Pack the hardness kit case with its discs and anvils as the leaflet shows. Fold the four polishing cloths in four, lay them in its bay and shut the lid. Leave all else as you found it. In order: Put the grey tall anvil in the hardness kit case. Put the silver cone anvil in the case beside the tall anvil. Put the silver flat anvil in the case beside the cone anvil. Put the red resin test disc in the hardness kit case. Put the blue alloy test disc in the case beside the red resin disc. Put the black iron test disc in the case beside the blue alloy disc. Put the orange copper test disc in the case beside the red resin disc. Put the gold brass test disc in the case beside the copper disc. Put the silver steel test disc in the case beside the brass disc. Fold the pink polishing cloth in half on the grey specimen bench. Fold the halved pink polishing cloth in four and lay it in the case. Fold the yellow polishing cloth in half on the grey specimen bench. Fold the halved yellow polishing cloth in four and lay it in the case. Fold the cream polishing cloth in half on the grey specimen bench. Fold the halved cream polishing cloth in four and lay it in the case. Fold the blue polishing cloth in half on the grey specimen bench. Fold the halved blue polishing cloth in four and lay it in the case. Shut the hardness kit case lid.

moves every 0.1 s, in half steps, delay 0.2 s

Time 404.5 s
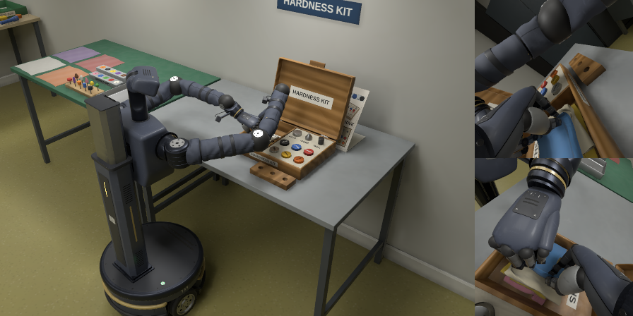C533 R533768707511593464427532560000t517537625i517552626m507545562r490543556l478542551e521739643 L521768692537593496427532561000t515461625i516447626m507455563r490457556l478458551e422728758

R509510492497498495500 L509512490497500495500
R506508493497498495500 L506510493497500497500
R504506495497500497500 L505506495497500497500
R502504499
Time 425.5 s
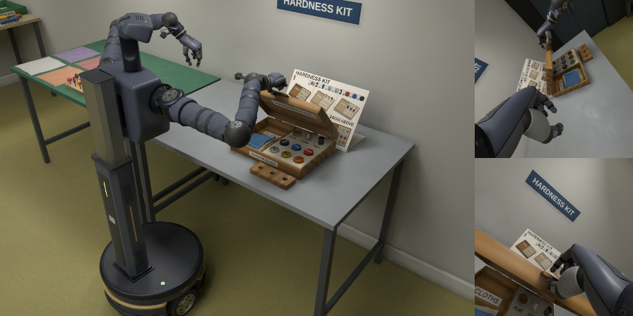C533 R542705690533585542554447565007t515532625i516563626m506543575r490540566l478539559e501693576 L447695747504599510407500536012t515472624i515434625m507457574r490460566l479461560e354665787

R491512489506498500500
R493510490
R492510491504498501500t500502499
R494510492504496499500
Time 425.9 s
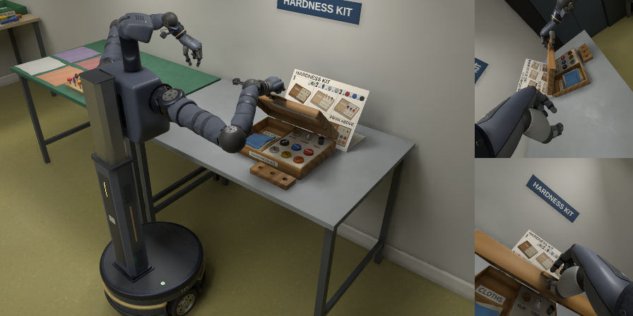C533 R540708687532583545553445564007t515532625i516563626m506543575r490540566l478539559e496695572 L447695747504599510407500536012t515472624i515434625m507457574r490460566l479461560e354665787

R496508493
R497504497
hold
hold
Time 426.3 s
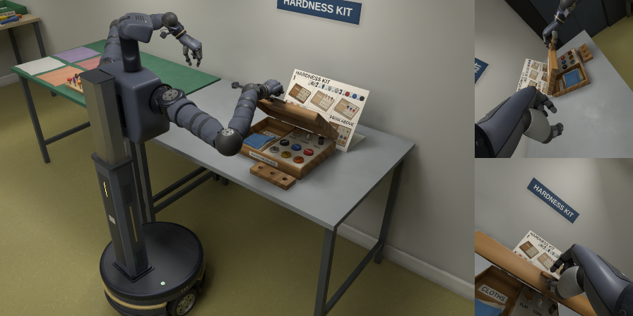C533 R539710686532582548551443564007t515531624i516563626m506543575r490540566l478539559e493697569 L447695747504599510407500536012t515472624i515434625m507457574r490460566l479461560e354665787

R498500499
R499502498502500501500
R497504495
R495506495502498499500
R495508495
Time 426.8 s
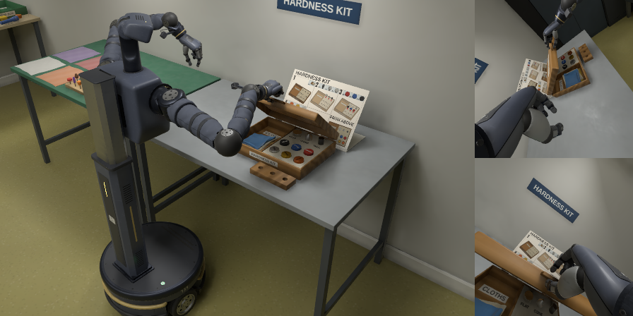C533 R538710685531582548552443564007t515531624i516563626m506543575r490540566l478539559e493697569 L447695747504599510407500536012t515472624i515434625m507457574r490460566l479461560e354665787

R495508495502498499500
R495508495
R495510495504498501500
R494510492504498499500t500503499
